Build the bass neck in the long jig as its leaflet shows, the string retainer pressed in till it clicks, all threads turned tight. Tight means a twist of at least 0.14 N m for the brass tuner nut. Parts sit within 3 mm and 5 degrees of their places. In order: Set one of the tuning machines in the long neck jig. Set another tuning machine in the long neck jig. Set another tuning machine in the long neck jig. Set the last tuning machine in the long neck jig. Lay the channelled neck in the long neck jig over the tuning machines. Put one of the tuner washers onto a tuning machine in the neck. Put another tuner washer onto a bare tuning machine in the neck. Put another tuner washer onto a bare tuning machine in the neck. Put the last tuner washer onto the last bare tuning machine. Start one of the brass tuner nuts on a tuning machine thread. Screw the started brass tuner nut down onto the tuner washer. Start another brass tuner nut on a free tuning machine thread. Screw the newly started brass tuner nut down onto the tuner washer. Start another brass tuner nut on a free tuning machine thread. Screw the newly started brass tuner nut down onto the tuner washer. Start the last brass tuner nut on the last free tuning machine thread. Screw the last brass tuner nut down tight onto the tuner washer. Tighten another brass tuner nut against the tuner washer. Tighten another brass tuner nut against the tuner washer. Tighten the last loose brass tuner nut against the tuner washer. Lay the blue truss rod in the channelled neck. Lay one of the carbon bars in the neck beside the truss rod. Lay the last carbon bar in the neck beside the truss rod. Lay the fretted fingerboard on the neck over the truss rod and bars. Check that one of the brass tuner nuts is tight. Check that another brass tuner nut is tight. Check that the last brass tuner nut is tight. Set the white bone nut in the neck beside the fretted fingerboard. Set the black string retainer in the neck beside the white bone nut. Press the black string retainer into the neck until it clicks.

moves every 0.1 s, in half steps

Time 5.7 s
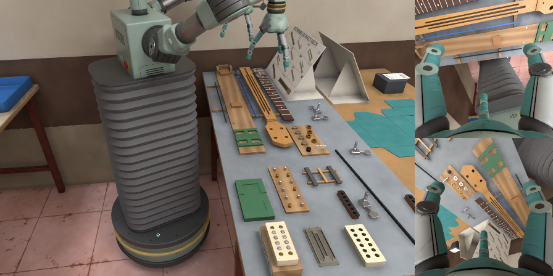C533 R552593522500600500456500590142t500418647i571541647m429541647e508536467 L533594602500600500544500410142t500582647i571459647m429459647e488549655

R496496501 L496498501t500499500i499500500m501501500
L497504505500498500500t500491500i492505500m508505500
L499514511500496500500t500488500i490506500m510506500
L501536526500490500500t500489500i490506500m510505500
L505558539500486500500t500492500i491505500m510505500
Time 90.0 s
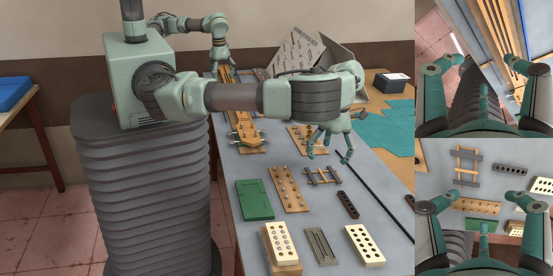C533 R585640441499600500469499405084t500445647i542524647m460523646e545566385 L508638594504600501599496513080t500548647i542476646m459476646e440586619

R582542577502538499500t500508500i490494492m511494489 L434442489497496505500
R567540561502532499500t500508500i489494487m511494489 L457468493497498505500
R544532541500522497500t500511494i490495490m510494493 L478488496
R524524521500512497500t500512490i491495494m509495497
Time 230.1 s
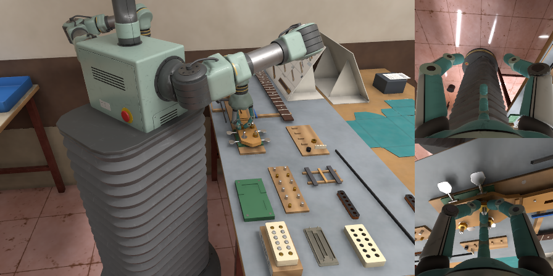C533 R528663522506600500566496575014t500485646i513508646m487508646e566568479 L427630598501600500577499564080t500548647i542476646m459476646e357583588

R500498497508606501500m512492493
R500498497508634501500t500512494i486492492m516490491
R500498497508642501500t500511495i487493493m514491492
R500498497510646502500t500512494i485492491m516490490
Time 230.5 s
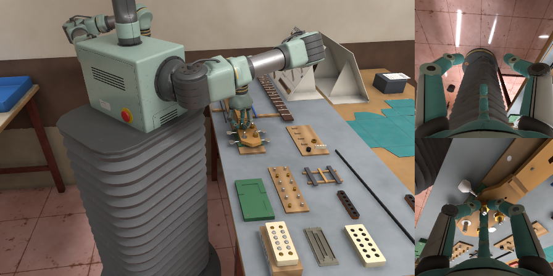C533 R528664522506600501596494526014t500486646i513507646m487508646e568574476 L427630598501600500577499564080t500548647i542476646m459476646e357583588

R500498497510646502500t500514493i483491490m517489489
R500498497510646502500t500516492i481490488m519488487
R500498497508644501500
R500498497508644501500t500515492
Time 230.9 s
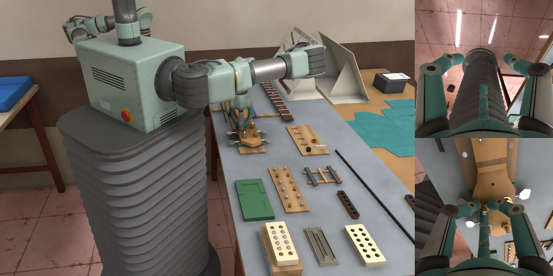C533 R528664522506600501576496435013t500486646i513507646m488508645e570582473 L427630598501600500577499564080t500548647i542476646m459476646e357583588

R500498497508646501500m518488488
R500498497510646502500
R500498497510646502500t500514493i482491489m516489490
R500498497510644502500t500515492i480490488m518488489
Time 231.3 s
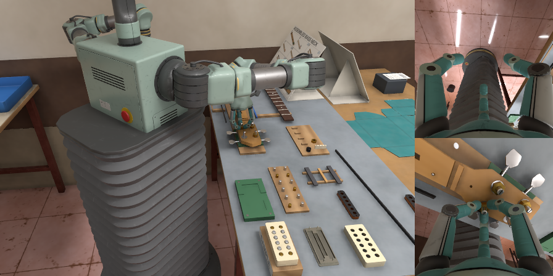C533 R528664522506600501501501400013t500486646i513507646m488508645e570590471 L427630598501600500577499564080t500548647i542476646m459476646e357583588

R500498497508644501500
R500498497508646501500
R500498497508646501500
R500498497508646501500
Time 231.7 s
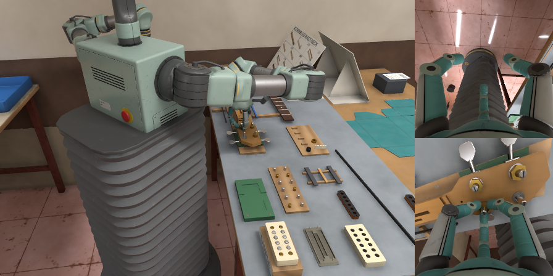C533 R528664522506600501432505426013t500486646i513507645m488507645e570598469 L427630598501600500577499564080t500548647i542476646m459476646e357583588

R499498496508644501500
R499498496508644501500
R500496497508644501500
R500496497510646502500
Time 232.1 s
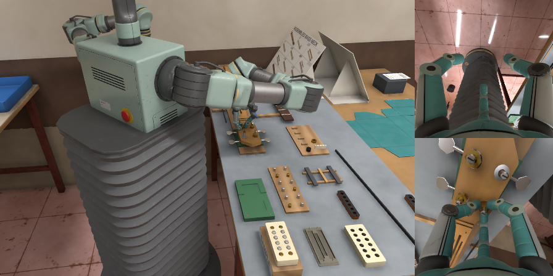C533 R528664522506600501401506513013t500486646i513507645m487507646e569607467 L427630598501600500577499564080t500548647i542476646m459476646e357583588

R500498497510646502500
R499498498508646501500i482491489m517488489
R499498498507638502500t500512494i486493492m513491492
R499496498506598500500t500504498i495497498m505497498
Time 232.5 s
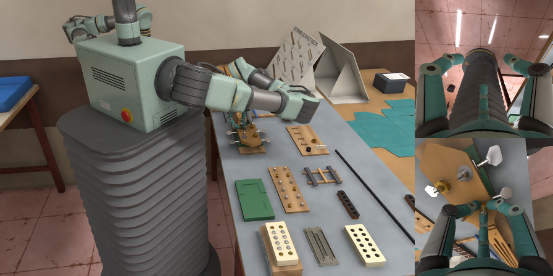C533 R528664522506600501445502584013t500485646i513507645m487507646e566615466 L427630598501600500577499564080t500548647i542476646m459476646e357583588

R500494497t500499500i501500500m500501500
Rt500498500i502501500m499501500
R500496497500502500500t500497500i502502500m498501500
Ri502502500m498501500
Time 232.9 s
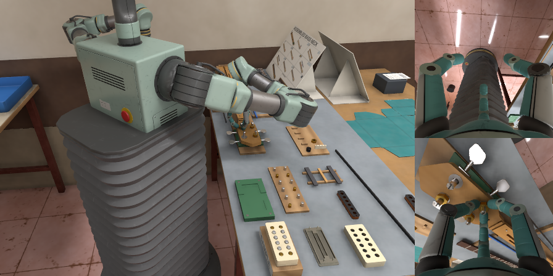C533 R528663522506600501465501594019t500482646i515508646m485509646e565617466 L427630598501600500577499564080t500548647i542476646m459476646e357583588

hold
Rt500499500m498501500
R500498497500496500500t500498500i501501501
R500492497500482500500i501501501
R500488497499462498500m499501500
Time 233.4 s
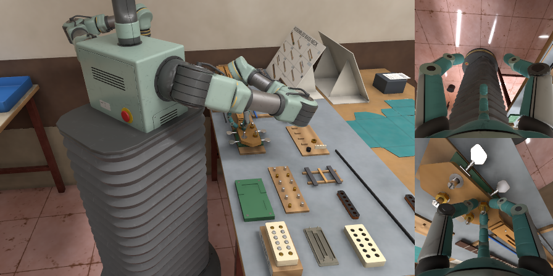C533 R528663522506600501461501592024t500479646i517510647m483510647e565617466 L427630598501600500577499564080t500548647i542476646m459476646e357583588

R500484497496426498500i501500500e516446510
R500486497493394498500e521434508
R500490497492370499500e519430510
R500496497492362499500
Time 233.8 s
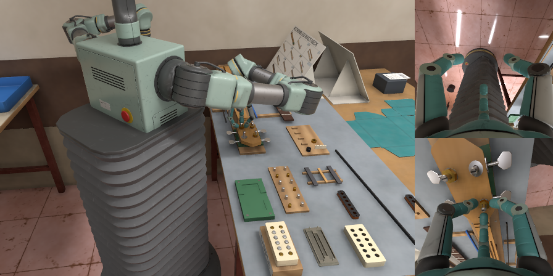C533 R528661522506600501415505552025t500479646i518510647m482510647e568608468 L427630598501600500577499564080t500548647i542476646m459476646e357583588

R500498497492360499500
R500498497492360499500
R500496497492360499500
R500496497492360499500
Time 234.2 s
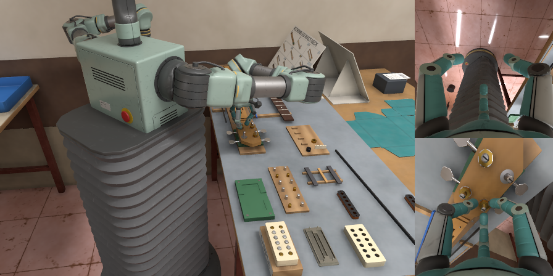C533 R528661522506600501404506472025t500479646i518510647m482510647e570599469 L427630598501600500577499564080t500548647i542476646m459476646e357583588

R500498497492360499500
R500498497492360499500
R500498497492360499500
R500496497492360499500
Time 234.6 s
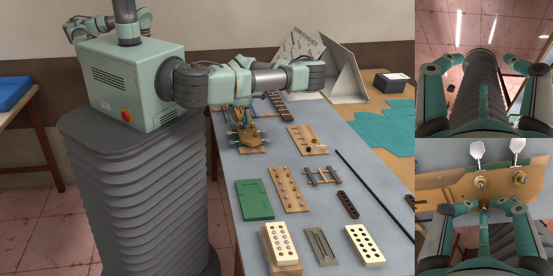C533 R528661522506600500456503410025t500479646i518510647m482510647e570591470 L427630598501600500577499564080t500548647i542476646m459476646e357583588

R500498497493360498500
R499498498493360498500
R500498497492360499500
R500496497492360499500
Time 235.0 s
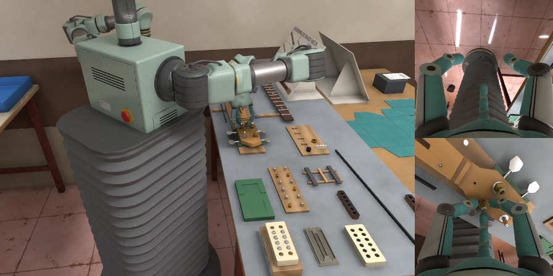C533 R528661522506600501536498407025t500479646i518510647m482510647e570583472 L427630598501600500577499564080t500548647i542476646m459476646e357583588

R500496497492362499500e495468510
R500498497492360499500
R500498497492360499500
R502498499492360499500
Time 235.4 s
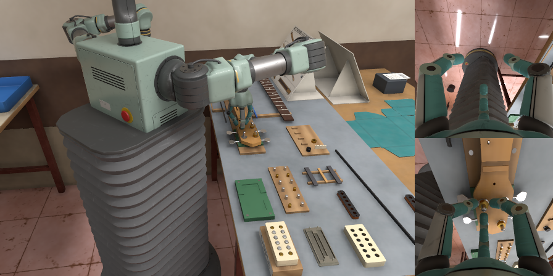C533 R528661522506600501589495454025t500479646i518510647m482510647e569577474 L427630598501600500577499564080t500548647i542476646m459476646e357583588

R500498497492360499500
R500498497492360499500
R500502497492360499500
R500506497493366498500
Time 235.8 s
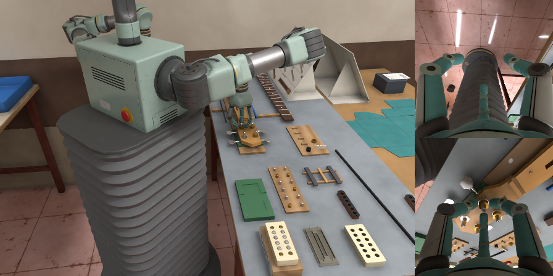C533 R528661522506600501590494544025t500479646i518510647m482510647e567570477 L427630598501600500577499564080t500548647i542476646m459476646e357583588

R500510497494390500500
R500510497496420498500t500504500i496498500m504498500
R500508497497456500500t500505500
Rt500505500i495498500m504497500
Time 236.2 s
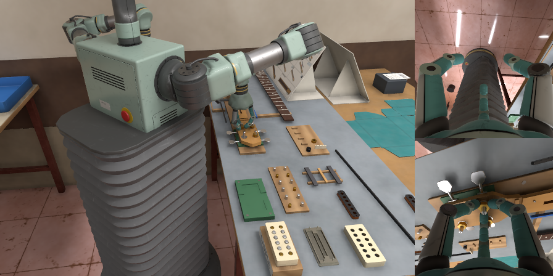C533 R528663522506600501561495579018t500483646i515508647m485509647e566568479 L427630598501600500577499564080t500548647i542476646m459476646e357583588

Rt500503499i496498498m504498498
Rt500508496i489493494m511493494
Rt500514493i482489489m518490489
Rt500515492i480489488m519489488
Rt500515492i481489488m519489488
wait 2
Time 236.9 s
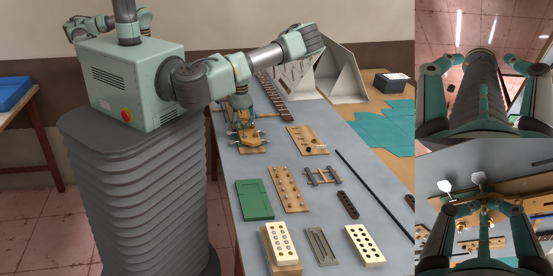C533 R528664522506600501561496579013t500485646i513507646m487507646e566568479 L427630598501600500577499564080t500548647i542476646m459476646e357583588

R500498497500512500500
R500498497503532500500
R500498497506572500500
R499498498508608501500
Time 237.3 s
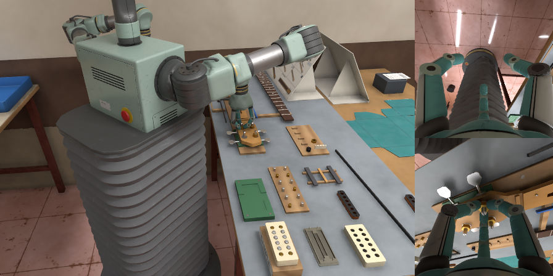C533 R528664522506600501578494562013t500485645i513507646m487508646e566569478 L427630598501600500577499564080t500548647i542476646m459476646e357583588

R500498497508634501500
R500498497508644501500
R500498497510646502500
R500498497510646502500
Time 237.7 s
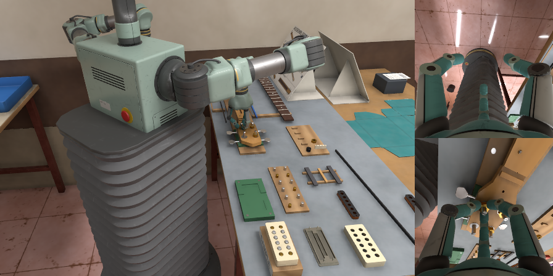C533 R528664522506600501598494483013t500486645i513507646m488508646e568576476 L427630598501600500577499564080t500548647i542476646m459476646e357583588

R500498497510646502500
R500498497508648501500
R500498497508648501500
R500498497508646501500
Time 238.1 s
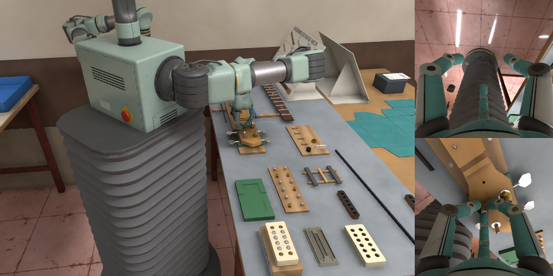C533 R528664522506600500551497414013t500485645i513507646m488508645e570584473 L427630598501600500577499564080t500548647i542476646m459476646e357583588

R500498497510646499500i480490487m517488488
R500498497510646499500
R500498497510646499500
R500498497510646502500
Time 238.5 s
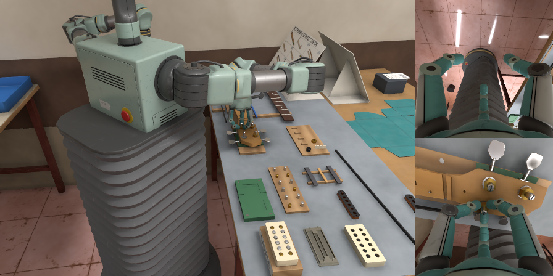C533 R528664522506600501478502402013t500485646i513507646m488507645e570592470 L427630598501600500577499564080t500548647i542476646m459476646e357583588

R500498497510646502500
R500498497510648502500
R500498497508648501500
R500498497508646501500
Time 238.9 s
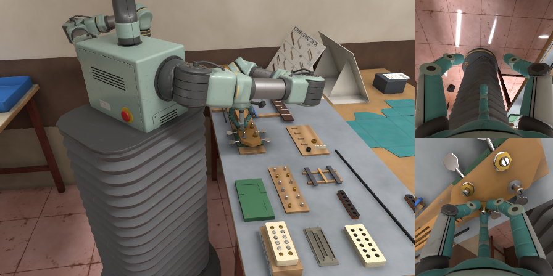C533 R528664522506600501407506464013t500485646i513506645m488507645e570601468 L427630598501600500577499564080t500548647i542476646m459476646e357583588

R500498497508646501500
R500498497508646501500
R500498497508646501500
R500498497508646501500
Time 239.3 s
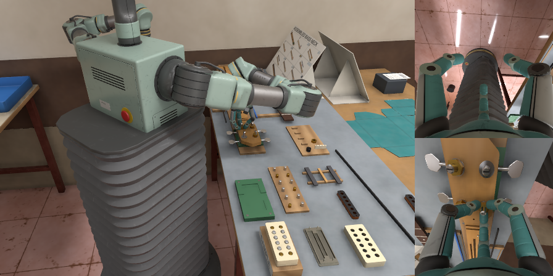C533 R528664522506600501412505547013t500485646i513506645m487507645e568610467 L427630598501600500577499564080t500548647i542476646m459476646e357583588

R500498497508646501500
R500498497508638501500t500512494i485493492m513491493
R500496497507598499500t500504498i495497498m505497498
R500494497504552499500t500499500i501500500m499500500
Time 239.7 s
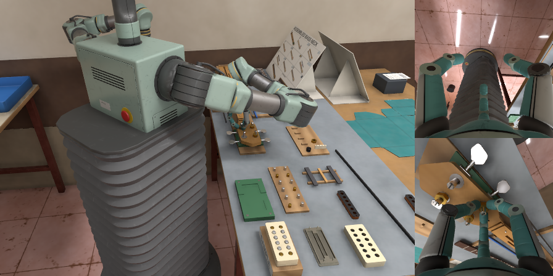C533 R528664522506600501462501593014t500485646i513506645m487508646e565617466 L427630598501600500577499564080t500548647i542476646m459476646e357583588

Rt500498500i502501500m499501499
Rt500497499i502501499m498501499
R499498496500500500500i501501499
Rt500499500
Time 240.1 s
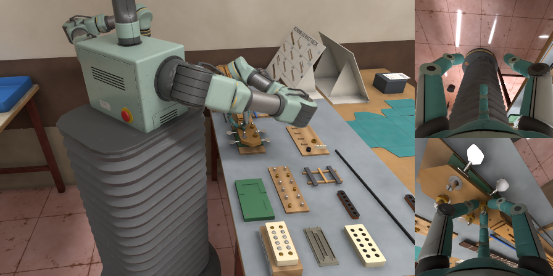C533 R528663522506600501469501595020t500481645i516507645m485509645e565618466 L427630598501600500577499564080t500548647i542476646m459476646e357583588

Rt500499501
R500498497i501501501m499500501
hold
R500492497i501501501
R500480497t500499500i501501500m499501500
R507464496500492500500i501502500m498501500
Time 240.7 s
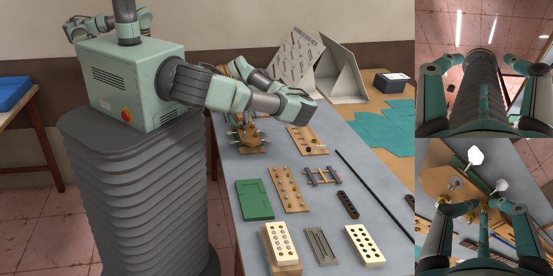C533 R528662522506600501469501595023t500480646i517509646m483510646e565617467 L427630598501600500577499564080t500548647i542476646m459476646e357583588

R519450494498478501500t500499500
R540448491497452500500i501501501e530440479
R563456484496422501500e538420458
R585472478496398501500t500499500e539418442
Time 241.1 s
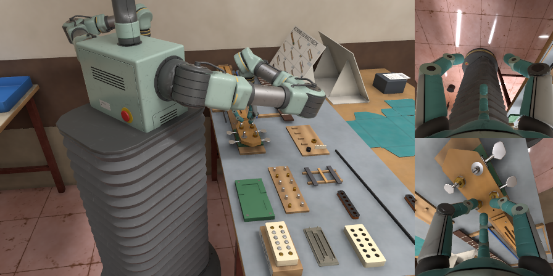C533 R535654521506600501441503581026t500479646i518510647m482510646e569608464 L427630598501600500577499564080t500548647i542476646m459476646e357583588

R596482476494384502500
R601492475494378502500m500500501
R601498475494376502500
R601502475496376501500
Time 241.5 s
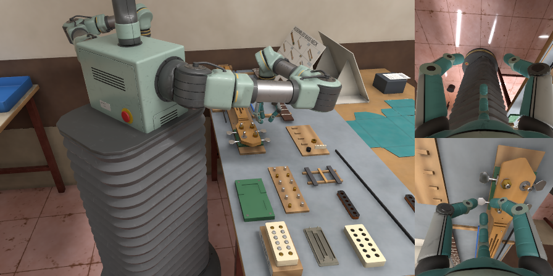C533 R552653517503600501403503523027t500478646i518510647m482510647e575597452 L427630598501600500577499564080t500548647i542476646m459476646e357583588

R601506475496374501500
R601508475496374501500
R602510477496374501500
R601512475498374501500
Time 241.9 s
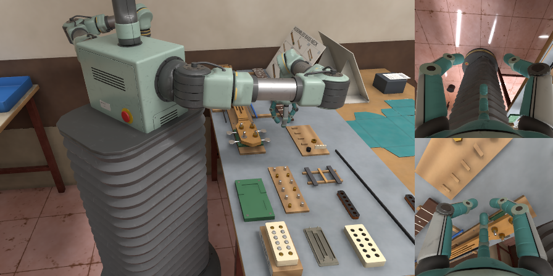C533 R569655513502600500413502451026t500478646i518510647m482510647e576590444 L427630598501600500577499564080t500548647i542476646m459476646e357583588

R601514475498374501500
R601518475498374501500
R599520476498376501500
R595524478498380501500
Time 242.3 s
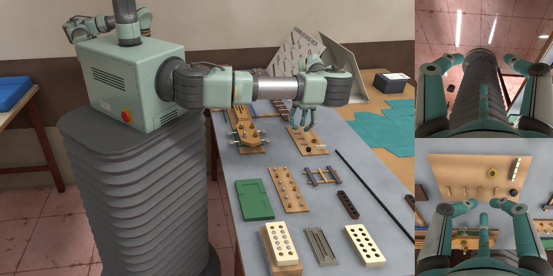C533 R587659509500600500468500405026t500478646i518510647m482510647e577587440 L427630598501600500577499564080t500548647i542476646m459476646e357583588

R586528480500390500500
R568532483500412500500
R543534489500442500500
R520526493500470500500
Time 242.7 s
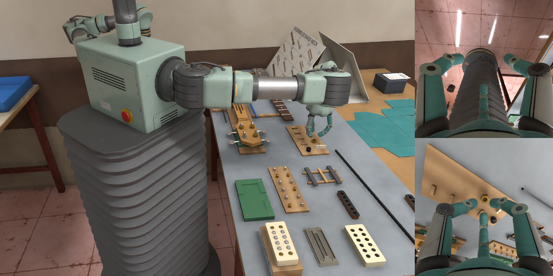C533 R597664507500600500513500401026t500478646i518510647m482510647e576588441 L427630598501600500577499564080t500548647i542476646m459476646e357583588

R507514496
R500504497
hold
hold
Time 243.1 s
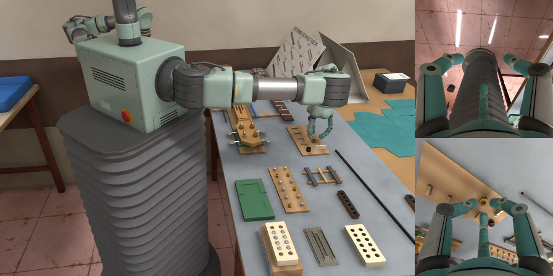C533 R598666506500600500518500402026t500478646i518510647m482510647e576589442 L427630598501600500577499564080t500548647i542476646m459476646e357583588

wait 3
R497498500
hold
hold
R499508498
R497520497502500499500
R497530497
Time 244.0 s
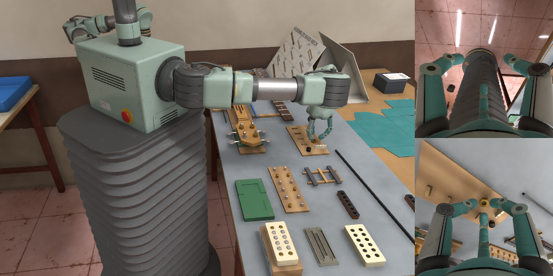C533 R598667507500600500518500402026t500478646i518510647m482510647e576590442 L427630598501600500577499564080t500548647i542476646m459476646e357583588

R497530497
R499520498
hold
hold
